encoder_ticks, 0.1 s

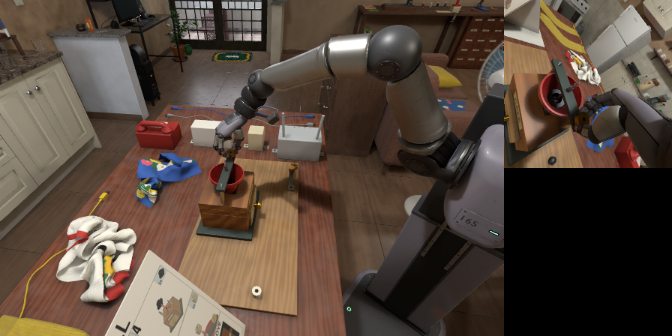R joints 152 16 -72 96 67 -49 -83, 337 -562 1060, 0 0 -100, 90 -43 0, 16, tips 11 25 104, 20 52 104, 6 55 104, -8 34 50. Torso joints 752. Base. Camera 713 -104 1501, -54 -54 -65, -70 72 -1
3781,2233,1234,3140,2806,1493,1109,16,11,25,104,20,52,104,6,55,104,-8,34,50,752,0,0,2048

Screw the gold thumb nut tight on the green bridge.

3632,2091,1195,3221,2862,1614,1480,2,16,54,90,18,39,99,4,41,98,-8,35,48,752,0,0,2048
